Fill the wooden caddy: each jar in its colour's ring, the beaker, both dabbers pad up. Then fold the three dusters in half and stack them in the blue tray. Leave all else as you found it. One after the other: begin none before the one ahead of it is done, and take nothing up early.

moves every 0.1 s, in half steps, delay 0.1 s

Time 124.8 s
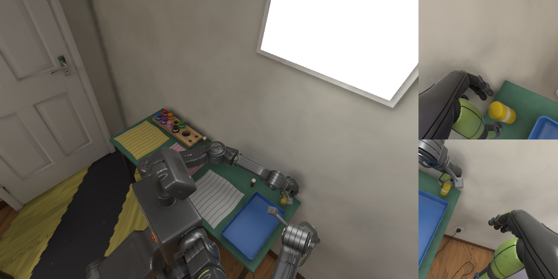C546 R585708332499600500582501557096t515488623i521606624m504606625r487607622l472604602e528682256 L608755404506599508406509468047t515485625i524422625m506422626r490459566l479461559e515710433

L497520501
L498514499
L497506501
hold
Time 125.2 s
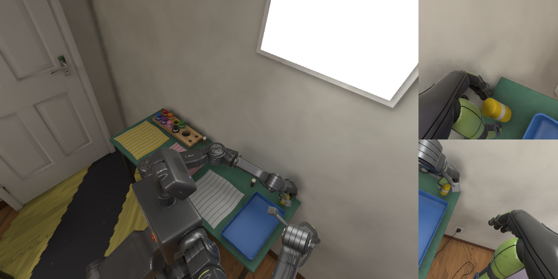C546 R585708332499600500582501557096t515488623i521606624m504606625r487607622l472604602e528682256 L608759404506599508406509468047t515485625i524422625m506422626r490459566l479461559e515712434

hold
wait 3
L495496502
hold
hold
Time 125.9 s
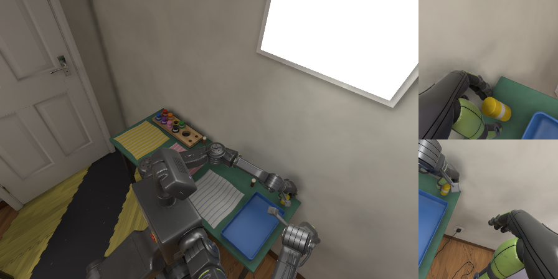C546 R585708332499600500582501557096t515488623i521606624m504606625r487607622l472604602e528682256 L608759404506599508406509468047t515485625i524422625m506422626r490459566l479461559e515712434

hold
Lt500495500i500505500m500505500
hold
Lt500495500i500505500m500505500
Lt500495500i500505500m500506500
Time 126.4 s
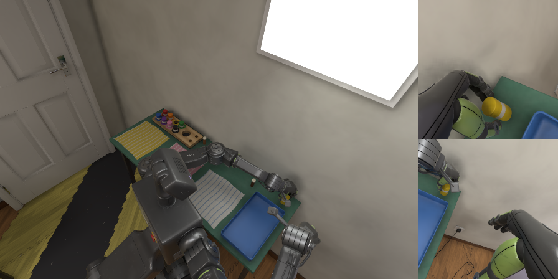C546 R585708332499600500582501557096t515488623i521606624m504606625r487607622l472604602e528682256 L608759404506599508406509468038t515480625i524427625m506427626r490459566l479461559e515712434

Lt500496500i500505500m500506500
Lt500495500i500505500m500506500
Lt500495500i500505500m500506500
Lt500498500i500501500m500506500
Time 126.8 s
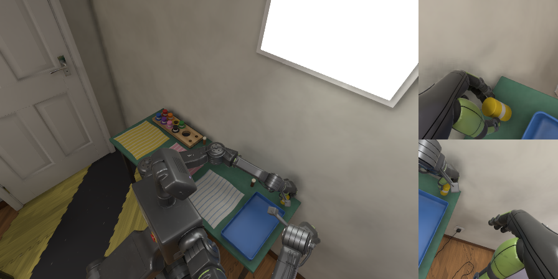C546 R585708332499600500582501557096t515488623i521606624m504606625r487607622l472604602e528682256 L608759404506599508406509468028t515476625i524432626m506434626r490459566l479461559e515712434

Li500502500m500501500
Lt501493498i499504499m500502498
Lt501487497i499506499m500504498r500500497l500500498
Lt501488497i499506498l501500497
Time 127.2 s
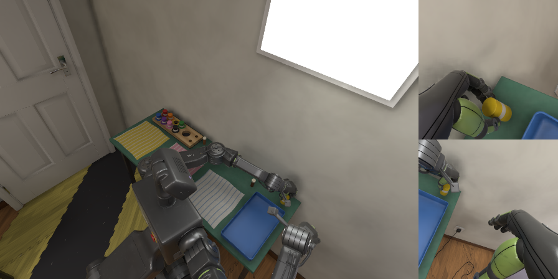C546 R585708332499600500582501557096t515488623i521606624m504606625r487607622l472604602e528682256 L608759404506599508406509468026t515475624i524432626m507435625r490459565l479461559e515712434

Li499507498m500505498r500500497
Lr500500497l501499497
L497498501
Lt501489498r500500497l500500498
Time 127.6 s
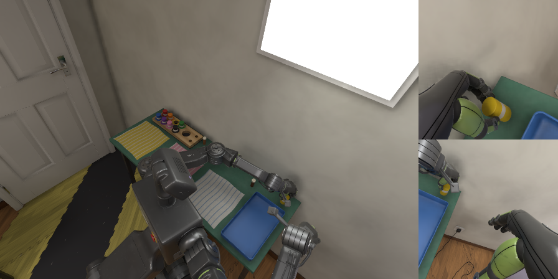C546 R585708332499600500582501557096t515488623i521606624m504606625r487607622l472604602e528682256 L607759404506599508406509468025t515475624i524433625m507435625r490460561l479460555e515712434

Lr500500497l500500498
L497496501
L497486501r499499497l500499498
L498474499
L498462499
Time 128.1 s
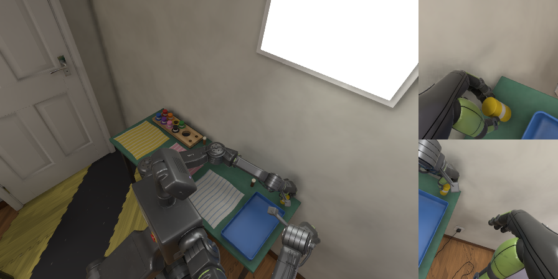C546 R585708332499600500582501557096t515488623i521606624m504606625r487607622l472604602e528682256 L607757404506599508406509468025t515475624i524433625m507435625r490459558l479460553e515711434

L498452499r500499499l500499499
L497440501
L495430502
L488422508501496498500r500498499l500499499
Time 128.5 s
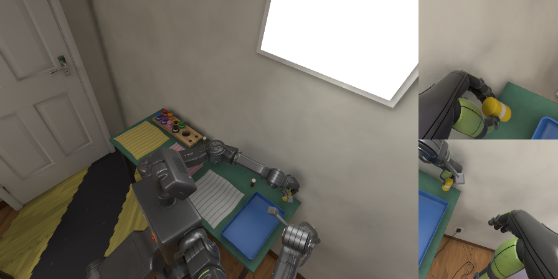C546 R585708332499600500582501557096t515488623i521606624m504606625r487607622l472604602e528682256 L607747404506599508406509468025t515475624i524433625m507435625r490458556l478459551e515704433

L477424519498492499500
L453452539498486499500e478478547
L432482558498480499500
L424496568498478499500t501488497
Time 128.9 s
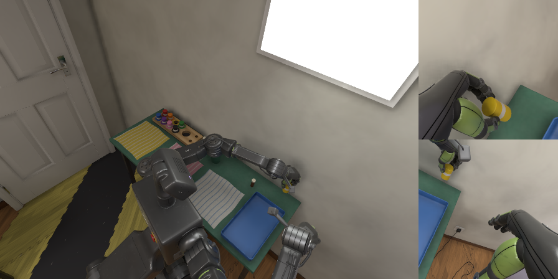C546 R585708332499600500582501557096t515488623i521606624m504606625r487607622l472604602e528682256 L600734410507599508409510461025t515475624i524433625m507435625r490457556l478458551e510699443

L422498567498476499500t501486496i499508498m499506498
L421500564498476499500t501485496
L421500564497476501500i499509498
L423500565497476501500
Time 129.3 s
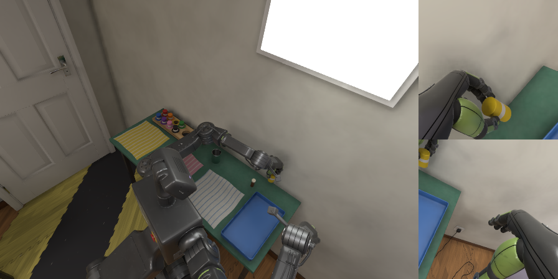C546 R585708332499600500582501557096t515488623i521606624m504606625r487607622l472604602e528683256 L584734424507599508417510445025t515474624i524433625m506435625r490457556l478458551e499697459

L423500565497476501500
L423500565497476501500
L423500565498476499500
L422500567498476499500
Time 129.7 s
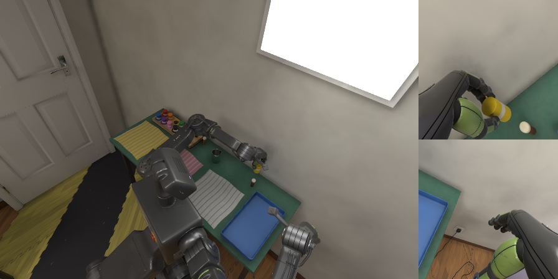C546 R585708332499600500582501557096t515488623i521606624m504606625r487607622l472604602e528683256 L567734438506600507428509431025t515474624i524433626m506436625r490457556l478458551e487696471

L422500567497476501500e442510545
L423500565497476501500e440506540
L423500565497476501500e429486535
L423500565497476501500e426486532
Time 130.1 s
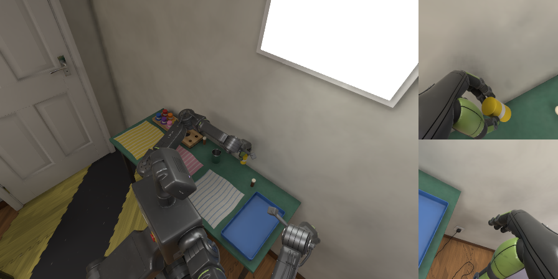C546 R585708332499600500582501557096t515488623i521606624m504606625r487607622l472604602e528683256 L548734454506600506443509418025t515474624i524433626m506436625r490457556l478458551e473696480

L423498565498476499500e425494529
L423500565498476499500e421488523
L423498565497476501500e420492520
L424498566497478501500e423506518
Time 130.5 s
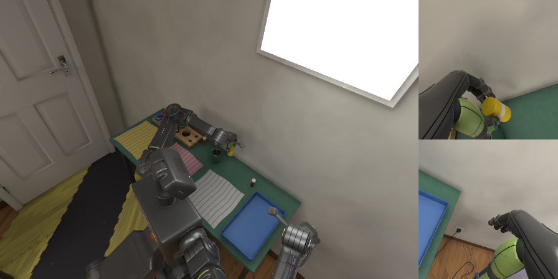C546 R585708332499600500582501557096t515488623i521606624m504606625r487607622l472604602e528683255 L534734466506600506457508410025t515474624i524433626m506436625r490457556l478458551e455694486

L424500566498478499500e422516515
L426500568500480500500e421520512
L427498569499482502500e423522509
L429498570499484502500e420520503
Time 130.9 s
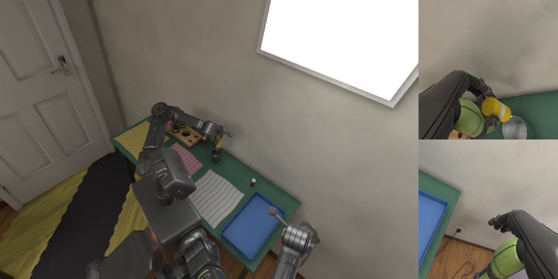C546 R585708332499600500582501557096t515488623i521606624m504606625r487607622l472604602e528683255 L517734481505600506472507404025t515474624i524433626m506436625r490457556l478458551e437699489

L429500570499484502500
L429500570497484501500
L430498568497484501500
L430498568500484500500
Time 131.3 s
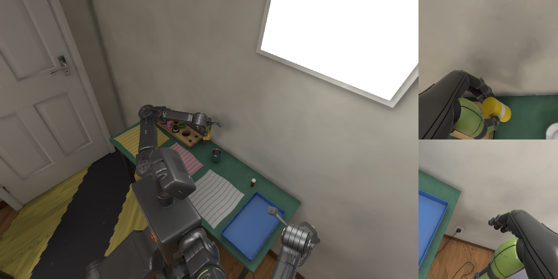C546 R584708332499600500582501557096t515488623i521606624m504606625r487607622l472604602e528683256 L502734496504600504484505401025t515474624i524433626m506436625r490457556l478458551e421705488

L429498570500484500500
L429500570499484502500
L430500568499484502500
L430500568497484501500
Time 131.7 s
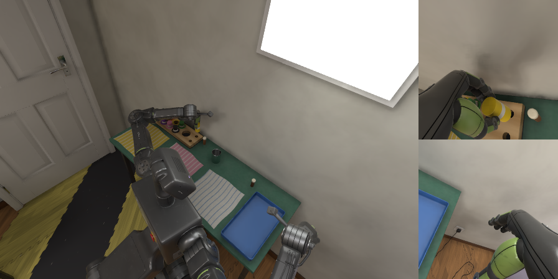C546 R584708332499600500582501557096t515488623i521606624m504606625r487607622l472604602e528683256 L486734511503600504496504400025t515474624i524433626m506436625r490457556l478458551e409711485

L430498568500486500500
L432498569502488501500
L432498569503492503500
L434500570505496504500
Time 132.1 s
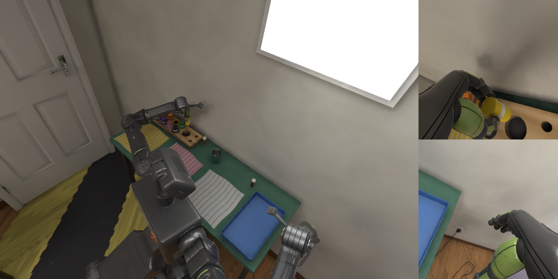C546 R584708332499600500582501557096t515488623i521606624m504606625r487607622l472604602e528683256 L468734528502600504506504400025t515474624i524433626m506436625r490457556l478458551e400715481

L434500568507498505500
L438502565508500506500
L447508558507500505500
L467528538
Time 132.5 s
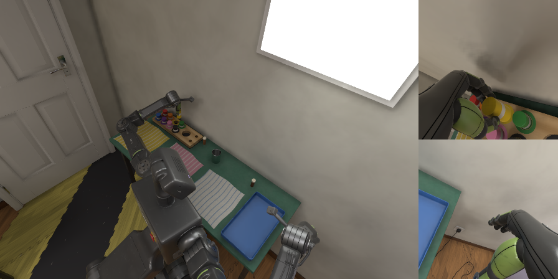C546 R584708332500600500582501557096t515488623i521606624m504606625r487607622l472604602e528683256 L456735541498600508506508401025t515474624i524433626m506436625r490457556l478458551e395718478

L486546518504500502500
L498548506
L503540499
L503528499
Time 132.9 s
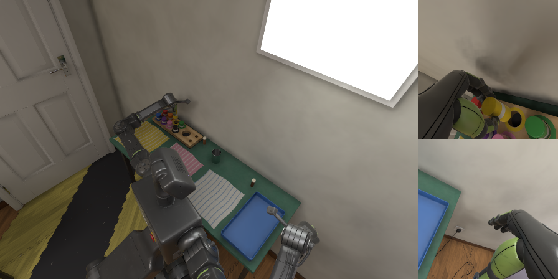C546 R584708332500600500582501557096t515488623i521606624m504606625r487607622l472604602e528683256 L452744545497600509506510401025t515474624i524433626m506436625r490457556l478458551e392720476

L503518499
L503508499
hold
hold
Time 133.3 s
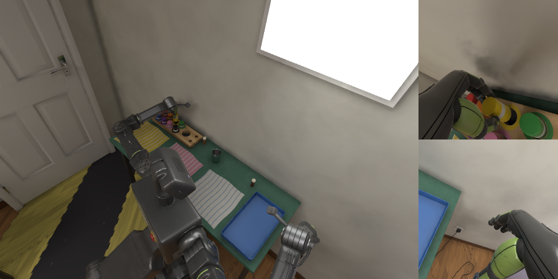C546 R584708332500600500582501557096t515488623i521606624m504606625r487607622l472604602e528683256 L452748545498600510506510401025t515474624i524433626m506436625r490457556l478458551e392720475

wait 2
L503500499
L504500500
L504500500
Li498510497
hold
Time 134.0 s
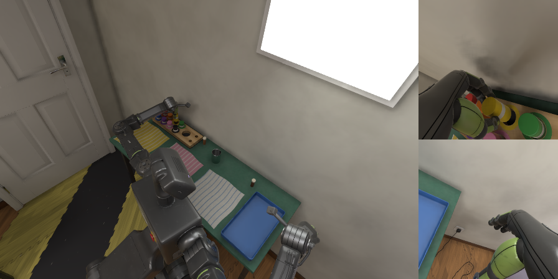C546 R584708332500600500582501557096t515488623i521606624m504606625r487607622l472604602e528683256 L453748545498600510506510401025t515474624i524433626m506436625r490457556l478458551e392720475

hold
L503500499
L501504498501500503500
L501508498
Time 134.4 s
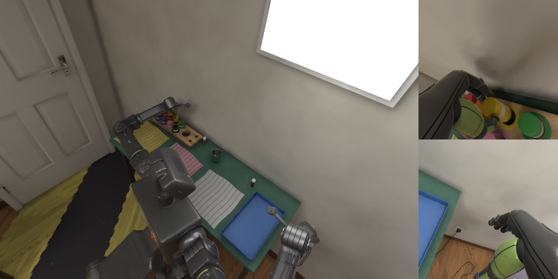C546 R584708332500600500582501557096t515488623i521606624m504606625r487607622l472604602e528683256 L453749545497599510506510401025t515474624i523433625m506436625r490457556l478458551e392720475

L501510498501500503500
L503510499
L503510499
L501510498502498501500
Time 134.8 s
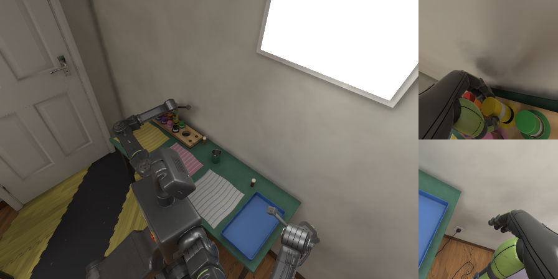C546 R584708332500600500582501557096t515488623i521606624m504606625r487607622l472604602e528683256 L453751544496599510506511401025t515474624i523433625m506436625r490457556l478458551e392720475

L500510500
L502510501
L502510501
L503510499
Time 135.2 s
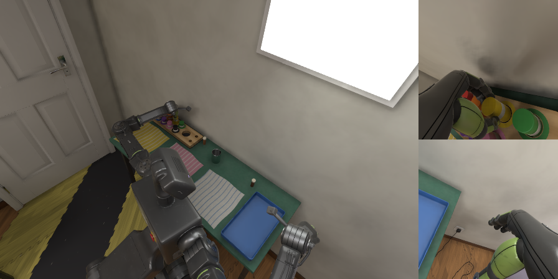C546 R584708332500600500582501557096t515488623i521606624m504606625r487607622l472604602e528683256 L452754544495599511507511401025t515474624i523433625m506436625r490457556l478458551e391720475

L503508499
L502508501
L502510501t500486497m501505499
L502510501
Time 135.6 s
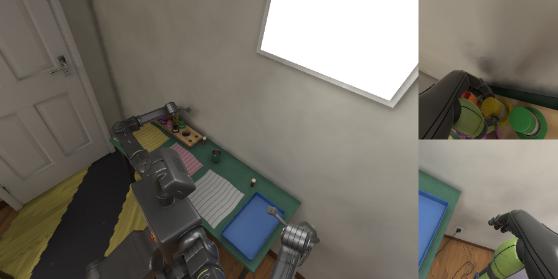C546 R584708332500600500582501557096t515488623i521606624m504606625r487607622l472604602e528683256 L453756544495599511507511401025t514474624i523433625m506436625r490457556l478458551e391720475

L503508499e499506497
L501506498e499506497
L500506500e499504497
L502508501e500502500
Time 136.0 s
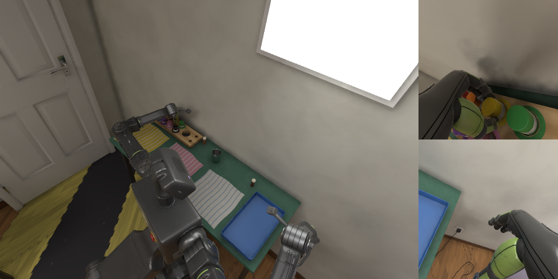C546 R584708332500600500582501557096t515488623i521606624m504606625r487607622l472604602e528683256 L453757544496599512507512401025t513474624i523433625m507435626r490457556l478458551e391721475

L502498501t502486497
L500498500
hold
hold
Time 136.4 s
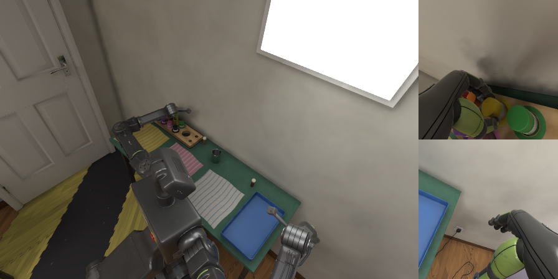C546 R584708332500600500582501557096t515488623i521606624m504606625r487607622l472604602e528683256 L452757544496599511507511401025t514474624i523433625m507436626r490457556l478458551e391721475

hold
Lt503485496m499505498
Lt502489497i499507498m499504498
Lt501496499i500502499m500501499
Lt499501500i500499500m501499500
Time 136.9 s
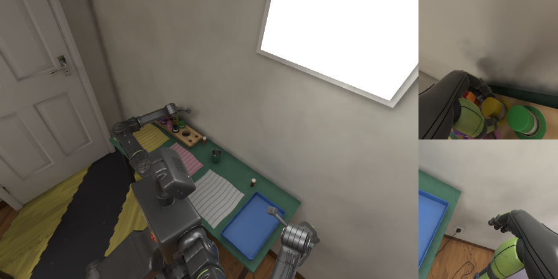C546 R584708332500600500582501557096t515488623i521606624m504606625r487607622l472604602e528683256 L452757544495599511507511401025t514475624i523433625m506435625r490457556l478458551e391721475

Lt499503500i500497500m501497500
Lt500505500i500495500m500495500
Lt501511500i500488500m500486500r500502504l500502503
Lt501507500i500492500m500489500r500501503l500501503
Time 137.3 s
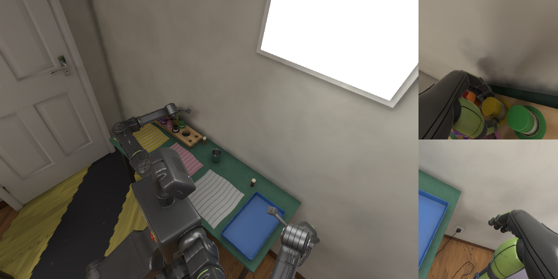C546 R584708332500600500582501557096t515488623i521606624m504606625r487607622l472604602e528683256 L452757544495599511507511401034t514479624i524428625m507431625r490457556l478458551e391721475

Li500496500m500493500r500502507l501502506
Lr500501504l501501503
Ll501502503
Lr500500502l501501503
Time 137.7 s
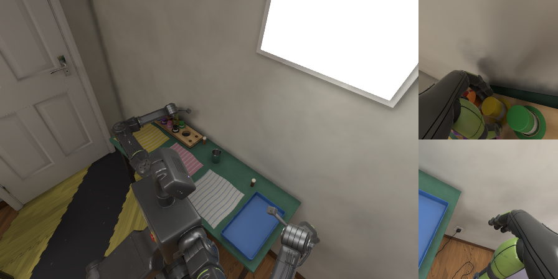C546 R584708332500600500582501557096t515488623i521606624m504606625r487607622l472604602e528683256 L452757544495599511507511401048t515485624i524422625m507422625r490459562l479461557e391721475

hold
Lr500500502l500500502
Lr500500502
hold
L503496499r500501501
L503486499
L503472499
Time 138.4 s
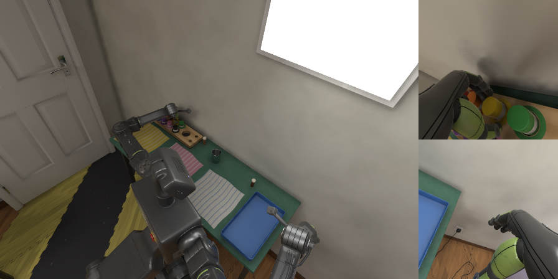C546 R584708332500600500582501557096t515488623i521606624m504606625r487607622l472604602e528683256 L453755544496599511507511401048t515485624i524422625m507422625r490460566l479461559e391721475

L502460501
L502452501
L507446494
L513444486
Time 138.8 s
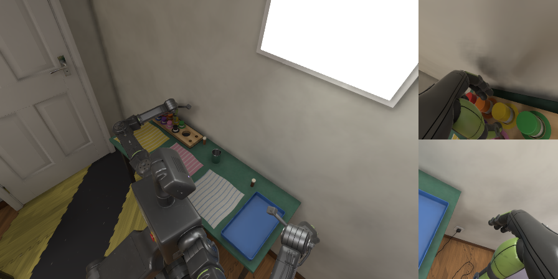C546 R584708332500600500582501557096t515488623i521606624m504606625r487607622l472604602e528683256 L453746544496599511507511401048t515485624i524422625m507422625r490460566l479461559e392720476

L531460468498502499500
L550480447496504500500t500506500i500494500m500494500
L562492435t500513500i500487500m500488500
L566496430498502499500
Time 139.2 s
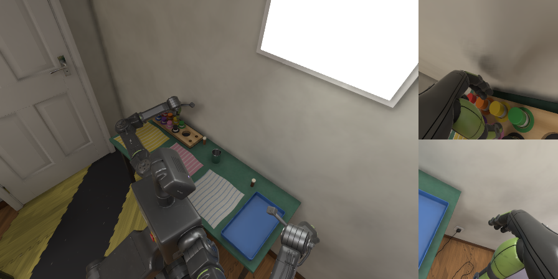C546 R584708332500600500582501557096t515488623i521606624m504606625r487607622l472604602e528683256 L462741534496599510505510401059t514490624i524416625m507416625r490460566l479461559e397718479

L568498427496502498500
L568500427494504498500
L568500427
L568500427496502500500
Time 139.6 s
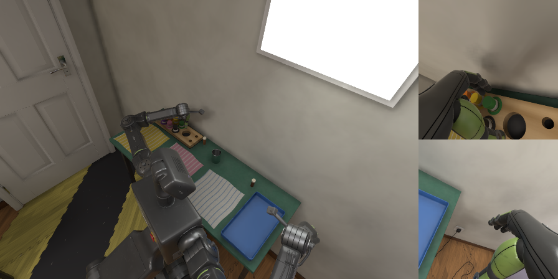C546 R584708332500600500582501557096t515488623i521606624m504606625r487607622l472604602e528683256 L477741517498600508503508400073t514498624i524409625m507410625r490460566l479461559e405714483

L568500427496504500500e562472522
L568498427496504500500e563468520
L568498427494502498500
L568500427494502498500
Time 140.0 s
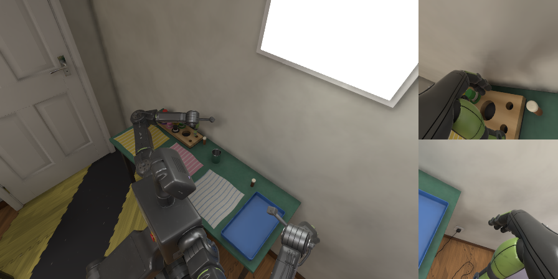C546 R584708332500600500582501557096t515488623i521606624m504606625r487607622l472604602e528683256 L492741501498600505501505400073t514498624i524409625m507410625r490460566l479461559e419708488

L567500428496504498500e576466510
L567498428496504498500e577452502
L562498431496502498500e574444494
L557498437496502500500e570444488
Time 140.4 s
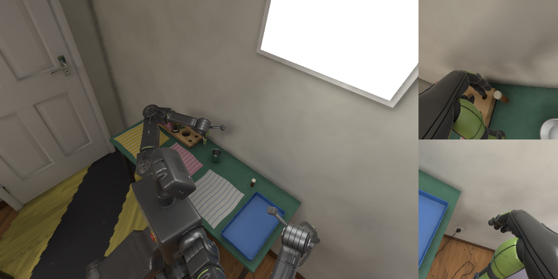C546 R585708332499600500582501557096t515488623i521606624m504606625r487607622l472604602e528683256 L507741483499600502499502400073t514498624i524409625m507410625r490460566l479461559e436699489

L552498444e561444484
L545500450496502498500e555446478
L538502457e544454477
L532506466498502499500e539464480
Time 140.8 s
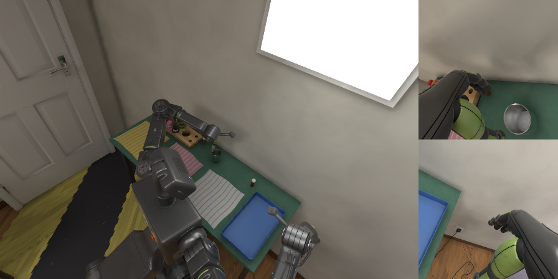C546 R585708332499600500582501557096t515488623i521606624m504606625r487607622l472604602e528683256 L517741473499600501498501400073t514498624i524409625m507410625r490460566l479461559e449687484

L523512475498502499500e528476486
L515516485e518488493
L507514494e510496498
L500512500
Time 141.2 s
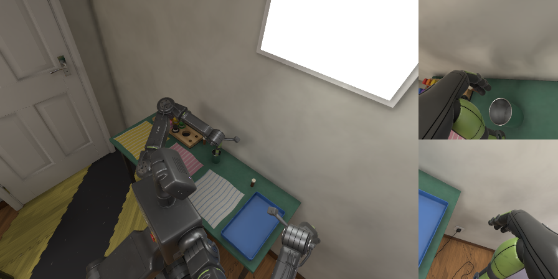C546 R585708332499600500582501557096t515488623i521606624m504606625r487607622l472604602e528683256 L520744469500600500497500400073t514498624i524409625m507410625r490460566l479461559e454684482

L497508501
hold
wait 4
L498500504
L497500503
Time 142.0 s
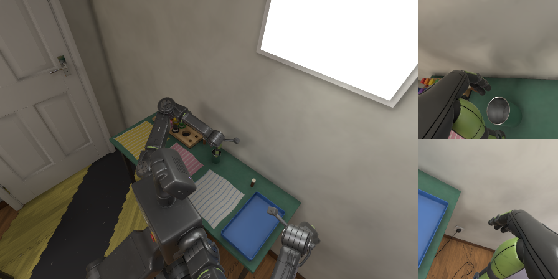C546 R585708332499600500582501557096t515488623i521606624m504606625r487607622l472604602e528683256 L520745469500600500497500400073t514498624i524409625m507410625r490460566l479461559e454685482

hold
hold
hold
L501508503
L501518503
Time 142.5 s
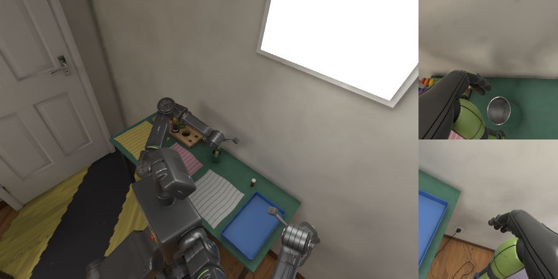C546 R585708332499600500582501557096t515488623i521606624m504606625r487607622l472604602e528683256 L520745470500600500497500400073t514498624i524409625m507410625r490460566l479461559e454685482

L499526502
L499530502
L499528502
L499524502
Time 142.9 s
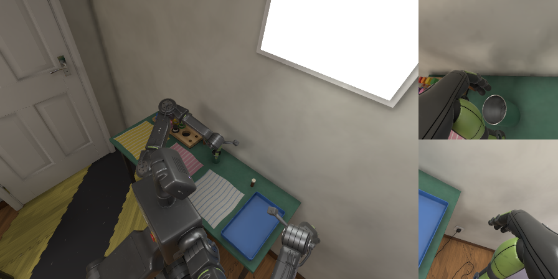C546 R585708332499600500582501557096t515488623i521606624m504606625r487607622l472604602e528683256 L520751470500600500497500400073t514498624i524409625m507410625r490460566l479461559e455688483

L497516501
L499510502
L500506500
hold
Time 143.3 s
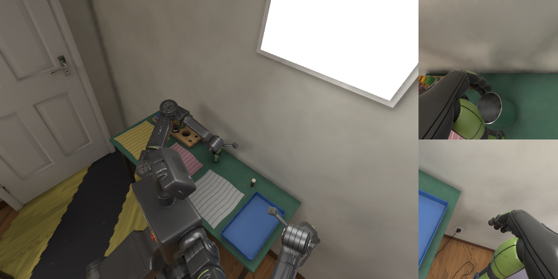C546 R585708332499600500582501557096t515488623i521606624m504606625r487607622l472604602e528683256 L520755470500600500497500400073t514498624i524409625m507410625r490460566l479461559e456689484

hold
hold
Lt501494500i500505500m500505500
hold
Li500505500m500505500
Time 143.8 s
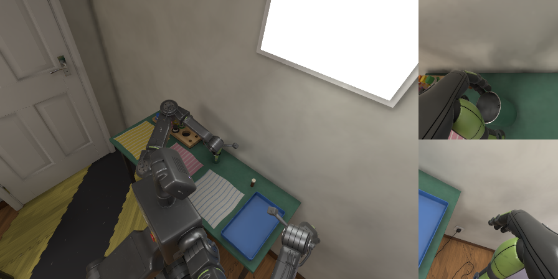C546 R585708332499600500582501557096t515488623i521606624m504606625r487607622l472604602e528683256 L520755470500600500497500400065t515494624i524413625m507414625r490460566l479461559e456689484

Lt500495500i500505500m500505500
Lt500495500i500505500m500505500
Lt500495500i500505500m500505500
Lt500496500i500505500m500505500
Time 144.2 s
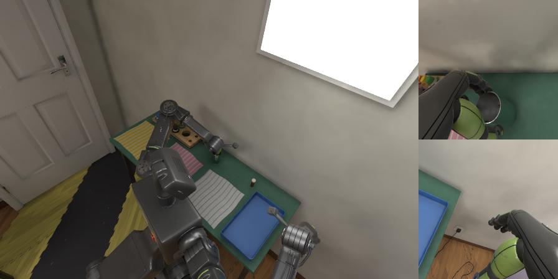C546 R585708332499600500582501557096t515488623i521606624m504606625r487607622l472604602e528683256 L520755470500600500497500400054t515488624i524419625m507419625r490460566l479461559e456689484

Lt500496500i500505500m500505500
Lt500496500i500505500m500501500
Lt500499500i500501500m500501500
Lt500494500i500502500m500503499r500500499
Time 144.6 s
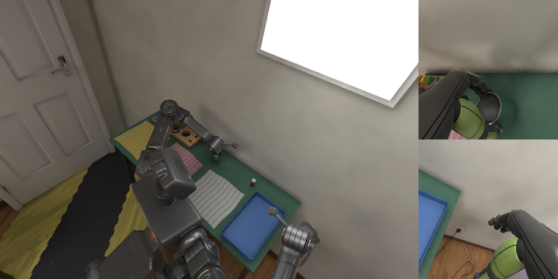C546 R585708332499600500582501557096t515488623i521606624m504606625r487607622l472604602e528683256 L520755470500600500497500400050t515486624i524421625m507422626r490460566l479461559e456689484

Lt501488498i499505499m499506498r500500497l501499498
Lt501485498i499507499m499507498
Lr500500497l501500497
Lt500486498i500508499m500508499r500500497l500500498
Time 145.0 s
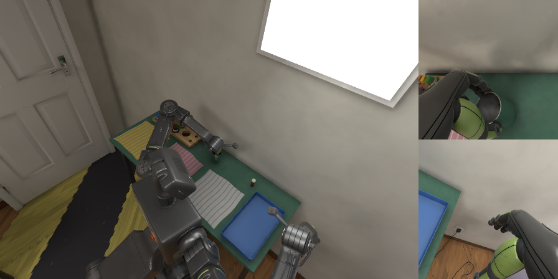C546 R585708332499600500582501557096t515488623i521606624m504606625r487607622l472604602e528683256 L520755470500600500497500400047t515484624i523422625m506422625r490460563l479461557e456689484

Lr500500497l500500498
Lr500500497l500500498
hold
Lt501486498i499508499r500499497l500499498
hold
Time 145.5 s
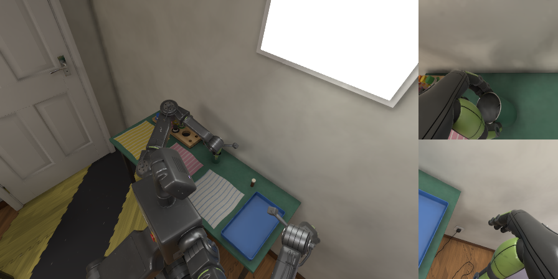C546 R585708332499600500582501557096t515488623i521606624m504606625r487607622l472604602e528683256 L520755470500600500497500400047t515484624i524422625m506423625r491460559l479461554e456689484

hold
L499488502r499499499l500499498
L497474501
L497462501
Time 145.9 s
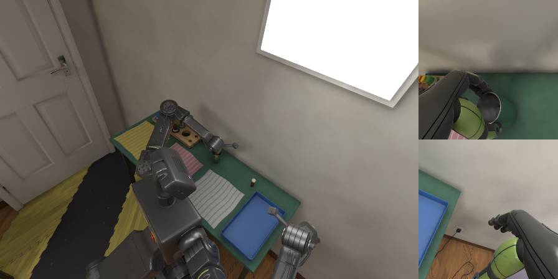C546 R585708332499600500582501557096t515488623i521606624m504606625r487607622l472604602e528683256 L520753470500600500497500400047t515485624i524422625m506423625r490459557l478459552e455688483

L499452502r500499499l500499499
L499440502
L494436504e480472491
L475446524500502500500e454484500
